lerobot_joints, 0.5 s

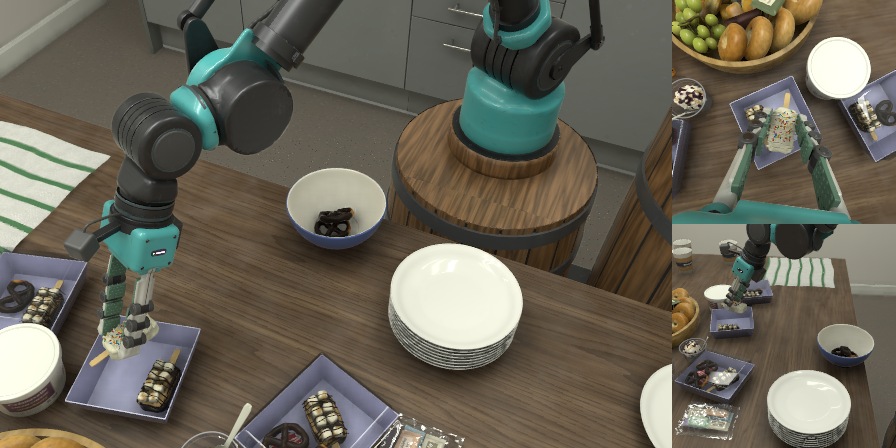R joints -63 30 128 7 63 -5, 523 640 92, 11 45 -89, 92 -38 -8, 36. Camera 103 937 759, 28 -62 -73, -91 -41 0
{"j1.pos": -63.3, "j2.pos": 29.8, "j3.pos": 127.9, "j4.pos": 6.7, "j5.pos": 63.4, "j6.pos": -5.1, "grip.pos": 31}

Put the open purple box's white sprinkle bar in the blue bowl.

{"j1.pos": -63.4, "j2.pos": 20.1, "j3.pos": 130.1, "j4.pos": 5.3, "j5.pos": 63.5, "j6.pos": -4.0, "grip.pos": 30}
